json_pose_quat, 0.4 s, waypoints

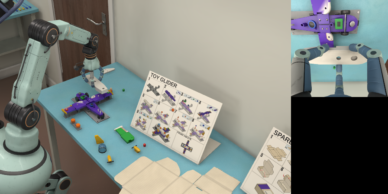R 418 154 118, 0 0 -100, 52 86 0, 61, tips 0 -37 146, 31 17 146, -38 20 147. Base. Camera -483 -1462 1300, 50 64 -57, 79 -61 0
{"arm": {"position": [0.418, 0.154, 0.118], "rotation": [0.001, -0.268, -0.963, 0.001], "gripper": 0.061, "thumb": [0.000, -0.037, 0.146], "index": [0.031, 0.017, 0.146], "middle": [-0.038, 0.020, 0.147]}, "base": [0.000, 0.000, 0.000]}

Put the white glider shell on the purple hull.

{"arm": {"rotation": [0.000, -0.268, -0.963, 0.001], "gripper": 0.046, "thumb": [0.000, -0.033, 0.145], "index": [0.025, 0.019, 0.144], "middle": [-0.027, 0.013, 0.145]}, "base": [-0.074, -0.019, 0.002]}
